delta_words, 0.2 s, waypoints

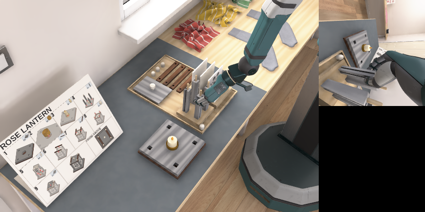R 159 1049 900, -50 77 39, -62 0 -79, 17, tips 15 30 124, 23 62 125, 6 62 125. Base. Camera 1197, -1 77 64, 100 1 0

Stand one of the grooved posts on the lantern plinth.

R right 0 close 15t501510497i499494498m500495498 B500500500
